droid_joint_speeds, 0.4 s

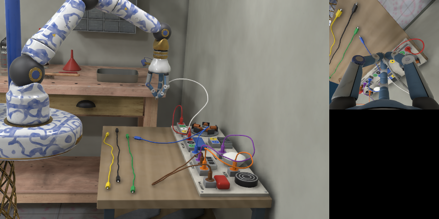R joints -55 36 -23 84 16 63 3, 459 334 173, -1 1 -100, 90 43 0, 7, tips 0 -10 145, 11 5 145, -11 5 146. Torso joints 529. Base. Camera 665 -1264 562, -10 96 -27, 99 13 6

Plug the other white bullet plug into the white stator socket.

[0.04, -0.19, -0.05, -0.01, -0.07, -0.33, -0.05, 0.94, 0.000, 0.008, -0.008, -0.008, -0.003, -0.008, 0.010, -0.005, -0.008, 0.000, 0.000, 0.000, 0.000]
